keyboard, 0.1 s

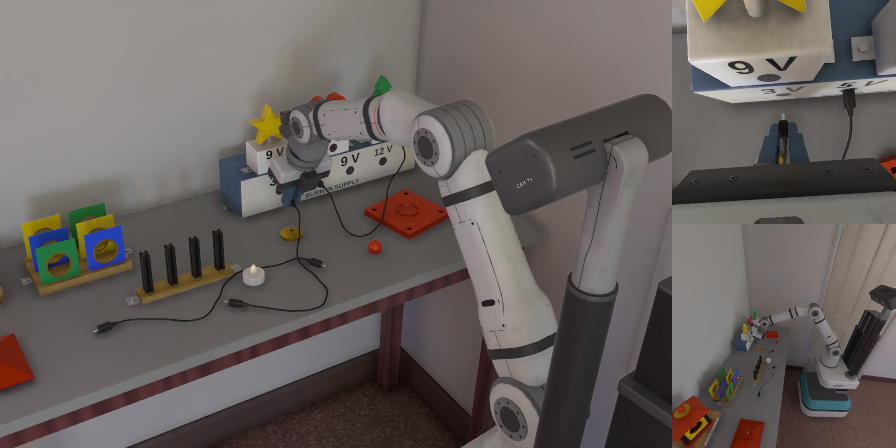R -69 911 1501, -20 92 33, 85 0 53, 11. Camera 1696, 1 54 84, 100 -2 0

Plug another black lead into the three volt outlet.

> a1 w1 x11
